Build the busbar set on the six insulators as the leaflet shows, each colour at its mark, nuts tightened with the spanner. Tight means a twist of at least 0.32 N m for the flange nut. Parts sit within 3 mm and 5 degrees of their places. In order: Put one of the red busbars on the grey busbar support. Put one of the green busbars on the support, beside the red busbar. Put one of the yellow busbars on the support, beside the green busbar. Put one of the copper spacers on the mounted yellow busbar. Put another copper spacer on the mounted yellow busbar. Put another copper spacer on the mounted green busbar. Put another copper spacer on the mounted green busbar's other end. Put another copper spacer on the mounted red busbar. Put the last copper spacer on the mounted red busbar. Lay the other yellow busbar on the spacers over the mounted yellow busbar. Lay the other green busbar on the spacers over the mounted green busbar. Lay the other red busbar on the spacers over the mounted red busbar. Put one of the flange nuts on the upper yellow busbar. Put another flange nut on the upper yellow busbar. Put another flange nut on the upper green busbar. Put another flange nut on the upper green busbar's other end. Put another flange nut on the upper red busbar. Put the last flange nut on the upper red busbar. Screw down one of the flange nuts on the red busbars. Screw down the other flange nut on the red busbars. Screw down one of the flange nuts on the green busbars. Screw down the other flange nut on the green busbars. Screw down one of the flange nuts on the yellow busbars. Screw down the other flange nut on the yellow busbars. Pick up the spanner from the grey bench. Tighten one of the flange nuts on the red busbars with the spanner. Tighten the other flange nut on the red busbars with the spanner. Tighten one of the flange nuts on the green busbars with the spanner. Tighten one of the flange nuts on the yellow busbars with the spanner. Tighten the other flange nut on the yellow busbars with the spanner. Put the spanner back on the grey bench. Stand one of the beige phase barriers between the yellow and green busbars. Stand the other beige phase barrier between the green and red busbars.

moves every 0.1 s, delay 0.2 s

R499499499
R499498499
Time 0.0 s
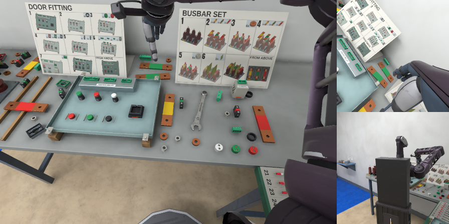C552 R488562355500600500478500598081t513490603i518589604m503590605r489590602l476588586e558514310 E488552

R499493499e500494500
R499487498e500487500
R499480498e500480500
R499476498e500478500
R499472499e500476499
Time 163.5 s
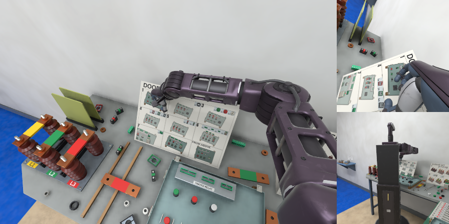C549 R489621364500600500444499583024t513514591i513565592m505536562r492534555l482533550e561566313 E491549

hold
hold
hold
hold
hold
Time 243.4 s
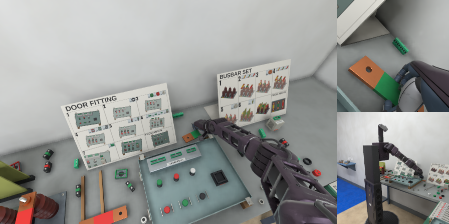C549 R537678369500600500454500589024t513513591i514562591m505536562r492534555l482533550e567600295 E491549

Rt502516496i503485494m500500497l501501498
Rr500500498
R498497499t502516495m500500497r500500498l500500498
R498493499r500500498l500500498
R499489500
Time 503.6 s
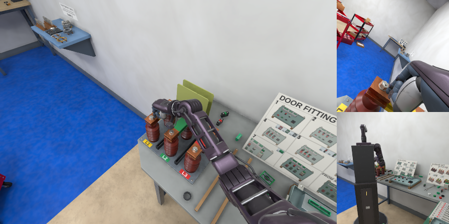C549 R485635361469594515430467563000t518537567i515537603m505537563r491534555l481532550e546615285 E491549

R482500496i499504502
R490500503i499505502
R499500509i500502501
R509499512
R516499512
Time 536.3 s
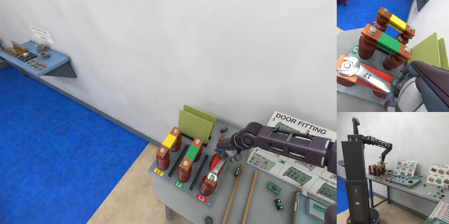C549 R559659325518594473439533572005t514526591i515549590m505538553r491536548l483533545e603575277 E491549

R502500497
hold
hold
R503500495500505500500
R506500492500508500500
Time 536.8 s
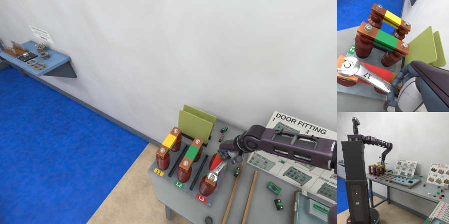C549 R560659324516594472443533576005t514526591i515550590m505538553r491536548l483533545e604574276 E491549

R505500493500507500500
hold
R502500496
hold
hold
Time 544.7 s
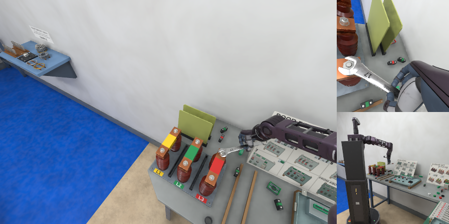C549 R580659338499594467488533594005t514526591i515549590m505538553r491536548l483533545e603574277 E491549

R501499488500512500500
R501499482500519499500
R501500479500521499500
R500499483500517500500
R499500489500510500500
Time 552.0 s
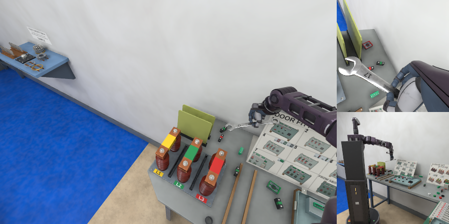C549 R589643357494594467505533594005t514526591i515549590m505538553r491536548l482532546e597572286 E491549

B518540463
B521546457
B523551452
B526556447
B528558444
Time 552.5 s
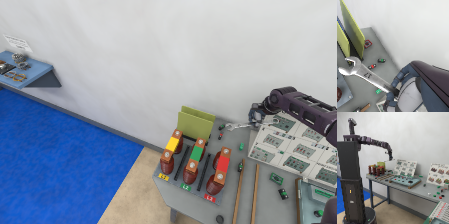C549 R590643357494594467505533594005t514526591i515549590m505538553r491536548l482532546e596572285 E491549

B529562441
B530564439
B532566437
B533567436
B532568436
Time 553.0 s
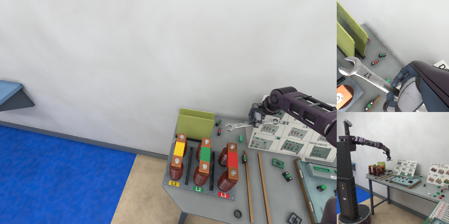C549 R590643357494594467505533594005t514526591i515549590m505538553r491536548l482532546e596572285 E491549

B531566437
B531564438
B530563440
B529561442
B527557446
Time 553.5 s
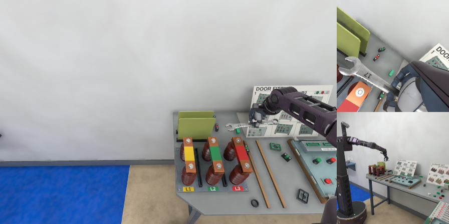C549 R590643357494594467505533594005t514526591i515549590m505538553r491536548l482532546e598572287 E491549

B525553450
B522548454
B519542460
B516537465
B514531471
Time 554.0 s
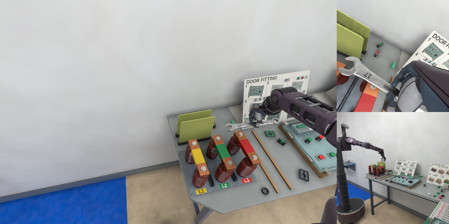C549 R591643357494594467506533594005t514526591i515549590m505538553r491536548l482532546e598572285 E491549

B511524477
B507517484
B504510490
hold
hold
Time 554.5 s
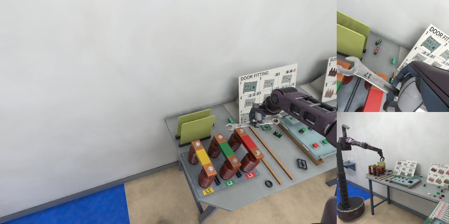C549 R591643357494594467506533594005t514526591i515549590m505538553r491536548l482532546e599572286 E491549

hold
hold
hold
hold
hold
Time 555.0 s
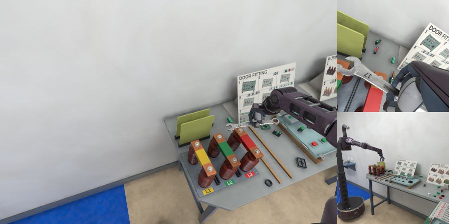C549 R590643357494594467505533594005t514526591i515549590m505538553r491536548l482532546e598572286 E491549

hold
R498512499
R496524498
R495529498500499501500
R497524499
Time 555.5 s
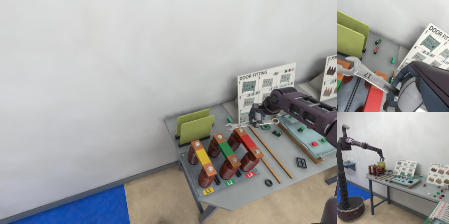C549 R590646357494594467505533594005t514526591i515549590m505538553r491536548l482532546e596574287 E491549

R498521499
R499518499
R499511499
hold
hold
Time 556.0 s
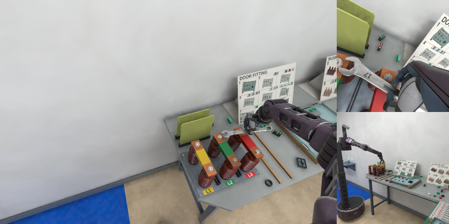C549 R589658357493594467504533594005t514526591i515549590m505538553r491536548l482532546e592580289 E491549

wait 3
R499498499
hold
R499498499
hold
hold
R497498498
R495498498
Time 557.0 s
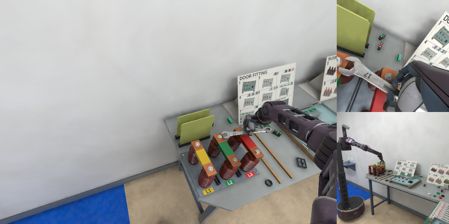C549 R589658357493594467504533594005t514526591i515549590m505538553r491536548l482532546e592580289 E491549

R494498497
R494499497
R494499497
R494499497
R495498498
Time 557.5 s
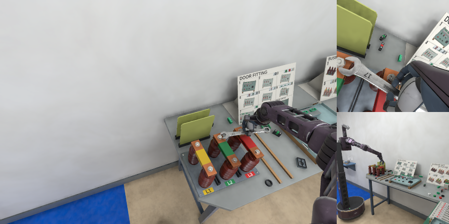C549 R587658356493594467504533594005t514526591i515549590m505538553r491536548l482532546e593579288 E491549

hold
hold
hold
R496499498
R492500497
R490500497
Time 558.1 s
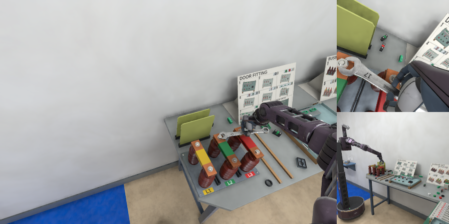C549 R586658356493594467504533594005t514526591i515549590m505538553r491536548l482532546e593579288 E491549

R491500497
R493500498
hold
R498499499
hold
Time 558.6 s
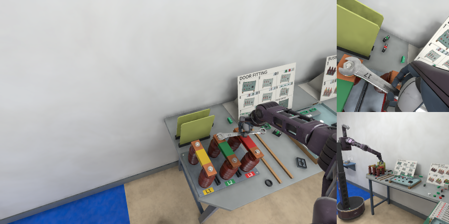C549 R583658355493594467504533594005t514526591i515549590m505538553r491536548l482532546e593579288 E491549

hold
R498499493501507500500
R499499487501514500500
R498499483500518500500
R498499483500518500500
R497499489500512500500
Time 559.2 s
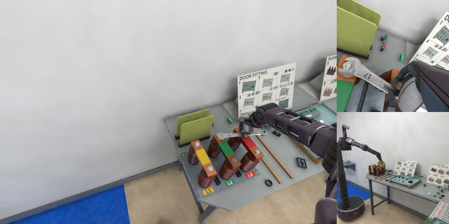C549 R582658352489594469516532593005t514526591i515549590m505538553r491536548l482532546e596578284 E491549

hold
hold
hold
R497500492500508499500
R495500485500516499500
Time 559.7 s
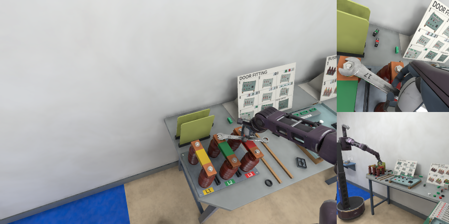C549 R582658349485594470528533590005t514526591i515549590m505538553r491536548l482532546e598578283 E491549

R493500481500521500500
R493499483500521500500e506495493
R494499489500513500500
R497499495500505500500
hold
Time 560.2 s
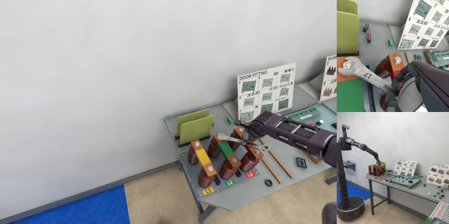C549 R580659343478594476552533579005t514526591i515549590m505538553r491536548l482532546e600576280 E491549

hold
hold
R495499493500508500500
R491499487500517500500
R488499484500521500500
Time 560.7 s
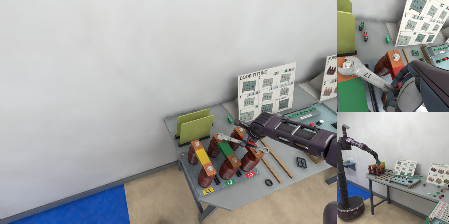C549 R579659342476594477556533576005t514526591i515549590m505538553r491536548l482532546e601576279 E491549

R488500485500520500500
R491500490500513500500
hold
R497499497
R497499498500500500500
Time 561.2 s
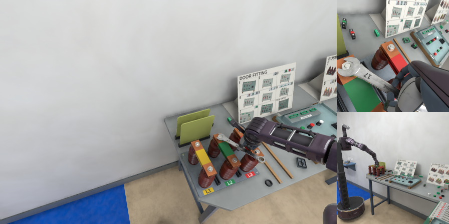C549 R576659337471594484574533559005t514526591i515549590m505538553r491536548l482532546e601577278 E491549

hold
hold
R494499494500506500500
R490499491500512500500
R487500489500516500500
R487500490500516500500
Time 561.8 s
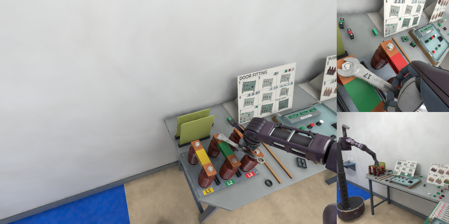C549 R574659336470594486578533553005t514526591i515549590m505538553r491536548l482532546e601577278 E491549

R490500492500510500500
hold
hold
hold
R493499496500504500500
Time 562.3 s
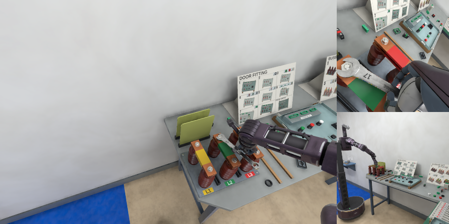C549 R572659334468594491585533541005t514526591i515550590m505538553r491536548l482532546e600579278 E491549

R490499494500508500500
R491499494500507500500
hold
hold
R500500500499494500500
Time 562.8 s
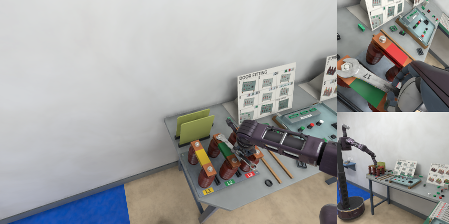C549 R570659333468594493588533534005t514527591i515550590m505538553r491536548l482532546e600579278 E491549

R503500502499489500500
R503499502500491500500
hold
hold
hold
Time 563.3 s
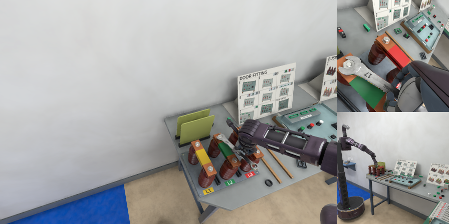C549 R572659334468594489584533543005t514526591i515549590m505538553r491536548l482532546e601579279 E491549

hold
hold
hold
R499500500
hold
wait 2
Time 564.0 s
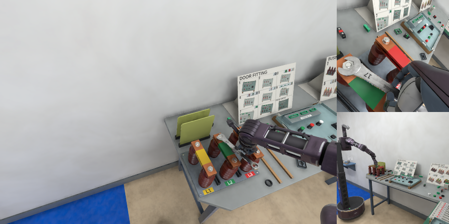C549 R572659334468594490584533543005t514526591i515549590m505538553r491536548l482532546e600579279 E491549

R499499500500499500500
R500499501500498500500
R501499500
R502499498
R503499496
R504498495
R503498496
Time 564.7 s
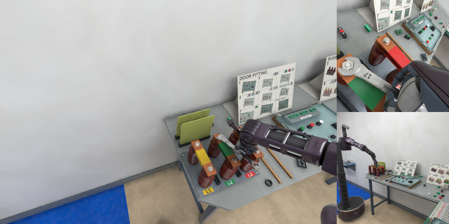C549 R573659334468594489583533544005t514526591i515549590m505538553r491536548l482532546e601578278 E491549

hold
hold
hold
R501499497
R504499495
R506498492
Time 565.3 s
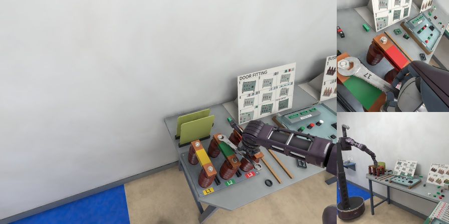C549 R574659333468594489583533544005t514526591i515549590m505538553r491536548l482532546e602578277 E491549

R506496492
R503486496500498500500
R499478501500495500500
R494481508500489500500
R491492512500483500500
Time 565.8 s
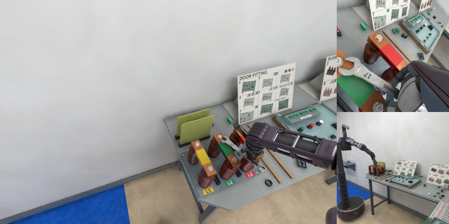C549 R576655331469594488583533546005t514526591i515549590m505538553r491536548l482532546e604574274 E491549

R490498515500480500500e495500510
R489499516500479500500
R489499516500479499500
R489499515500479499500
R488499515500479500500
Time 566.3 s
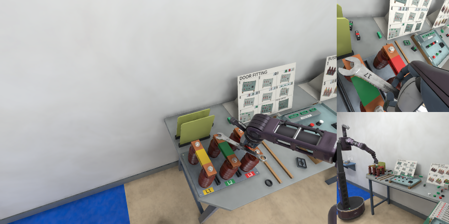C549 R572652337475594478563533570005t514526591i515549590m505538553r491536548l482532546e602574278 E491549

R489498514500479500500
R489499514501479500500
R489499515501479500500
R488499514500479500500
R489499514500479500500
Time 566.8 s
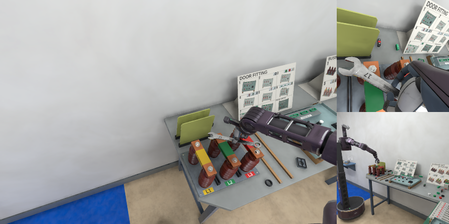C549 R568652344483594472537533587005t514526591i515549590m505538553r491536548l482532546e599576283 E491549

R489499514501479500500
R489499514501479499500
R489498514500479499500
R489498514500480500500
R489499513500480500500
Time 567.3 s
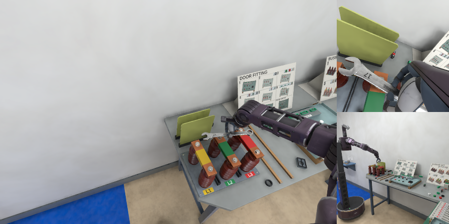C549 R563652352495595468503532595005t514526591i515549590m505538553r491536548l482532546e593578289 E491549

R489499513501480500500
R491502511501483500500
R493506507501488500500
R496512503500493499500e490504507
R498516500
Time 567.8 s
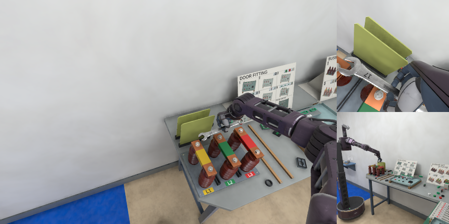C549 R559653359506595468472532590005t514526591i515549590m505538553r491536548l482532546e587580294 E491549

R499511499
hold
hold
hold
hold
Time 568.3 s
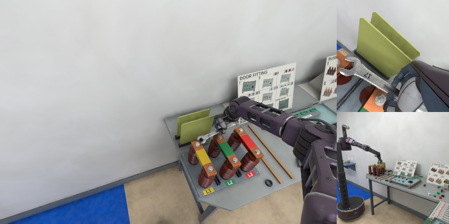C549 R558658359508595468470533590005t514526591i515549590m505538553r491536548l482532546e585581295 E491549

hold
R500499498
hold
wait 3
R497498498500499501500
R497498497499499502500
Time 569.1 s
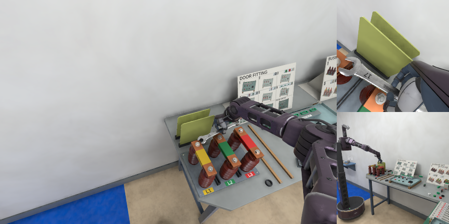C549 R559658359508595468470533590005t514526591i515549590m505538553r491536548l482532546e585581295 E491549

R497498496499498502500
R497498497
R497499498500499501500
hold
hold
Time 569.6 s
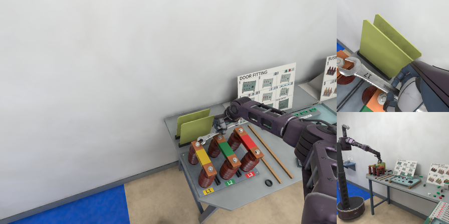C549 R557658358506594467467533589005t514526591i515549590m505538553r491536548l482532546e585581295 E491549

R499498499
hold
R498498498
R497498497
R496499496
R496499496
R496499496
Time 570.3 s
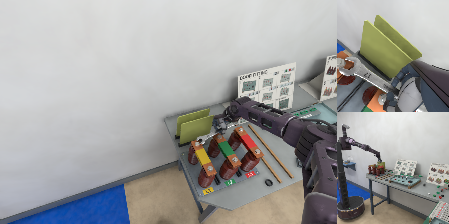C549 R557658357506594467467533589005t514526591i515549590m505538553r491536548l482532546e586581295 E491549

hold
hold
hold
R497499497
R494499495
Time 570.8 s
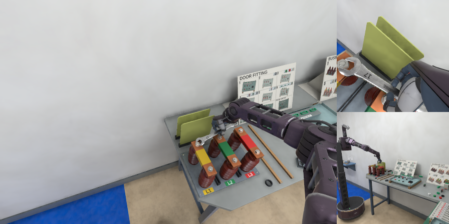C549 R556658356506594467467533589005t514526591i515549590m505538553r491536548l482532546e586581294 E491549

R492500494
R493500494
R495500496
hold
hold
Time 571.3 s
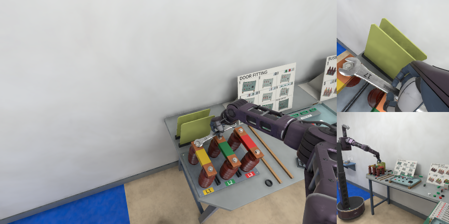C549 R554658355506594467467533589005t514526591i515549590m505538553r491536548l482532546e586582294 E491549

hold
R501499493500507500500
R503499488500514500500
R505499484500518500500
R504499484500517500500
R502499489500512500500
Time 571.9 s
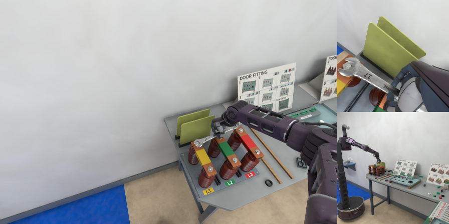C549 R554658352502594467478533592005t514526591i515549590m505538553r491536548l482532546e590581291 E491549

hold
hold
hold
R500500492500508500500
R501500485500516500500
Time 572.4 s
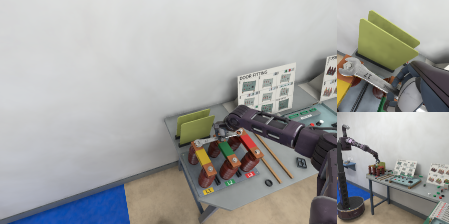C549 R555658349497594467490533594005t514526591i515549590m505538553r491536548l482532546e591581289 E491549

R501499480500521500500
R500499481500520500500
R499499488500513500500
hold
R499499498
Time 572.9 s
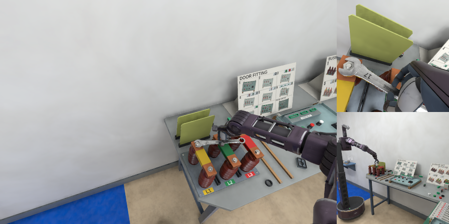C549 R556658342488594469516533593005t514526591i515549590m505538553r491536548l482532546e595581285 E491549

hold
R499499498500500500500
R498499494500505500500
R497499488500512500500
R496499483500518500500e504499495
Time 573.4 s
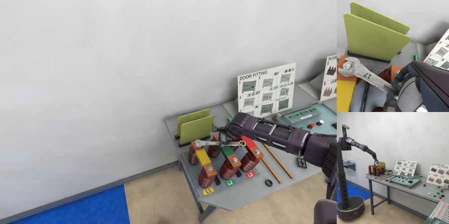C549 R556658341487594469520533592005t514526591i515549590m505538553r491536548l482532546e595581284 E491549

R495500481500520500500
R495499485500517500500
hold
R498499495
hold
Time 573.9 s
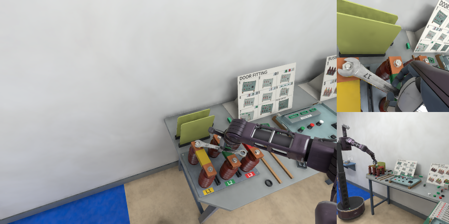C549 R554658336479594474543533584005t514526591i515549590m505538553r491536548l482532546e596581282 E491549

hold
R497500493500505500500
R495500490500509500500
R494499488500512499500
R494499489500511500500
R495500491500507500500
